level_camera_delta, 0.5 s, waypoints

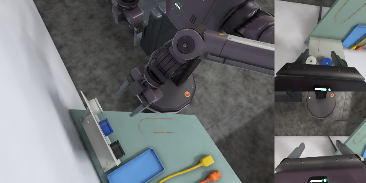R -5 501 425, 0 100 0, 57 0 -82, 110. L -1 551 170, -54 78 -31, 52 1 -86, 76. Base. Camera 1577, 6 93 36, 100 -6 0

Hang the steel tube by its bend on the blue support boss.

R500500500500500500500 L443517507484502526500 B500500500
